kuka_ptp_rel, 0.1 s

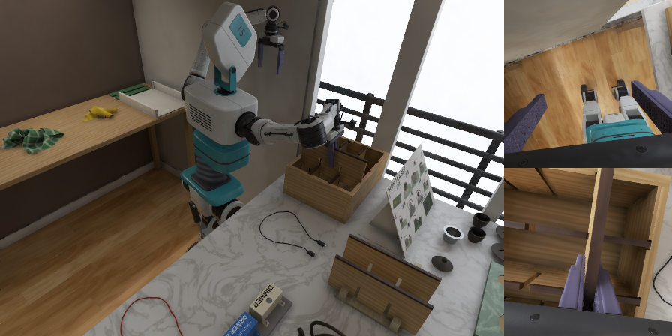R joints 20 115 -13 126 103 -87 108, 308 -454 189, 4 -20 -98, -99 -17 0, 10. L joints 149 12 -121 65 147 -105 44, 429 96 434, 0 0 -100, 0 -100 0, 128. Torso joints 398. Base. Camera -735 -1066 982, 55 60 -59, 75 -66 4

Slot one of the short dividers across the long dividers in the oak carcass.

R: PTP_REL {A1 -0.74, A2 -1.06, A3 -2.53, A4 0.99, A5 -2.85, A6 2.20, A7 1.25}
R: GRIP(0.0)
L: PTP_REL {A1 0.02, A2 0.04, A3 0.00, A4 0.05, A5 0.00, A6 0.01, A7 0.01}
